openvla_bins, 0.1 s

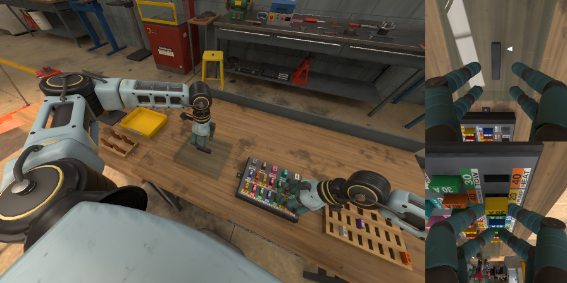R 248 193 496, -41 40 82, -41 72 -56, 25, tips 18 -20 131, 19 21 131, -19 10 128, -19 -10 128. L -36 0 599, 0 61 79, 42 -72 55, 38, tips 19 27 131, 19 -27 131, -19 -27 131, -19 27 131. Base. Camera 587, 0 -61 -79

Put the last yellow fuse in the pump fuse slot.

128 129 129 128 128 128 50 128 126 129 128 131 129 128 128 128 128 128 128 128 128 128 128 128 128 86 128 128 128 128 128 128 128 128 128 128 128 128 128 128 128
